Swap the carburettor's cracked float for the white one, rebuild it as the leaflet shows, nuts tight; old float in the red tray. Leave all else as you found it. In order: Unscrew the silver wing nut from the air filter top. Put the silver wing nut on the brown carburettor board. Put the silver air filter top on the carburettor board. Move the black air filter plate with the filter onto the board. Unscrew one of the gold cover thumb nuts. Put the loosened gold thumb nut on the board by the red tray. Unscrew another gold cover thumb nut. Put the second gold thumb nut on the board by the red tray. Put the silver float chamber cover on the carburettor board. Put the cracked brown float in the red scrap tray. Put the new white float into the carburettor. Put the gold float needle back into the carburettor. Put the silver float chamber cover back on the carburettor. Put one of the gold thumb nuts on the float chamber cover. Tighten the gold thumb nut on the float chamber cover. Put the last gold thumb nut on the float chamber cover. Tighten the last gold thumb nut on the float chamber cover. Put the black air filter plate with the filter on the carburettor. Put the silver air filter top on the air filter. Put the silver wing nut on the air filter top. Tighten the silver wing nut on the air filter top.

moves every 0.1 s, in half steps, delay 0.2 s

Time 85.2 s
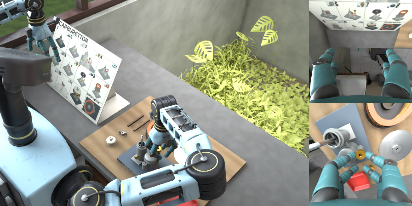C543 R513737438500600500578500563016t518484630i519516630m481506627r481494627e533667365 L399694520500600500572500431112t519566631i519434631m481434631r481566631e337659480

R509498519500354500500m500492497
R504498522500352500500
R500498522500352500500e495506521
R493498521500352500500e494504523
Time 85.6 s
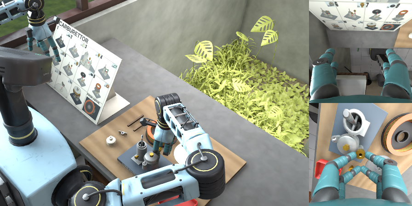C543 R515737441500600500501500600016t518484630i519516630m481506627r481494627e533669367 L399694520500600500572500431112t519566631i519434631m481434631r481566631e337659480

R489498520500352500500e494504523
R485498517500352500500e495508519
R482498511500354500500e495508519
R479498508500360500500t500509497i500485495m500493497r500506497e496510515
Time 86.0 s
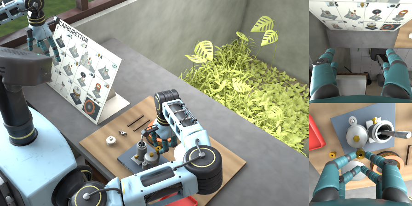C543 R513737445500600500430500571016t518484630i519516630m481506627r481494627e532670371 L399694520500600500572500431112t519566631i519434631m481434631r481566631e337659480

R482498503500396500500t500503499i500495498m500498499r500502499e497504509
R489498498500438500500t500499500i500501500m500501500r500499500
R495498497t500497500i500503500m500503500r500497500
Rt500496500i500504500m500505500r500496500
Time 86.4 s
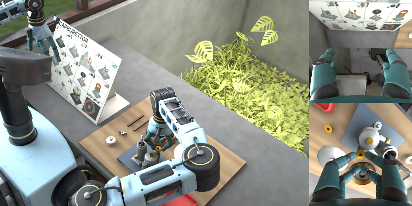C543 R510737446500600500401500512018t518483631i519517631m481507628r481493628e531671373 L399694520500600500572500431112t519566631i519434631m481434631r481566631e337659480

Rm500504500
Ri500501500m500507501r500492501
Ri500501500m500508502r500491502
R502500498502508502500t500499500m500508502r500491502
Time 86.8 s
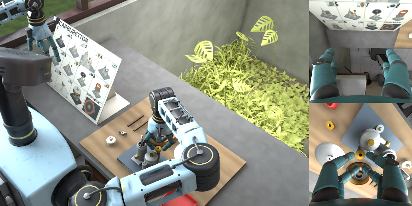C543 R510737446500600500400500509025t518479631i519521631m481512628r481489628e531671373 L399694520500600500572500431112t519566631i519434631m481434631r481566631e337659480

R507500495502548500500i500501500m500507502r500493502
R515500491500596500500
R520498486500632500500m500503501r500497501e503496491
R520498484500644500500e504490485
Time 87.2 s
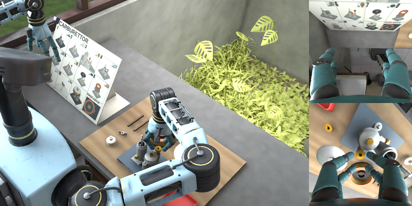C543 R511737446500600500406500533027t518478631i519522631m481520630r481480630e531671372 L399694520500600500572500431112t519566631i519434631m481434631r481566631e337659480

R517498479500646500500e503486483
R510500476500646500500
R506500475500648500500
R502500475502648500500e505494479
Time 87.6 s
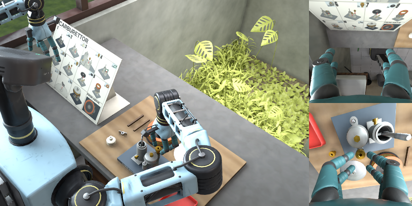C543 R514737442500600500475500597027t518478631i519522631m481521631r481478631e532669369 L399694520500600500572500431112t519566631i519434631m481434631r481566631e337659480

R496498474502648500500e503490481
R492498475500646502500t500504500i500495500m500496500r500504500e502488486
R486500478500646502500e500490490
R483500483500640500500e499492496
